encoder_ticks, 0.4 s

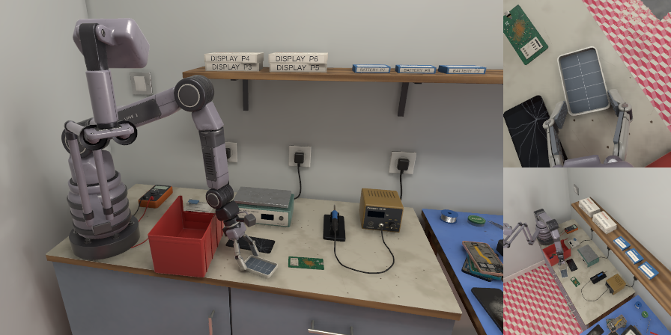R joints 45 63 112 -159 23 -4, 314 -355 781, 21 -41 -89, -89 -46 1, 59. Camera -104 -1027 1373, 50 78 -37, 84 -54 -1
2562,2768,3325,239,2309,2000,59

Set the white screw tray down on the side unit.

2562,2776,3321,232,2313,2007,49
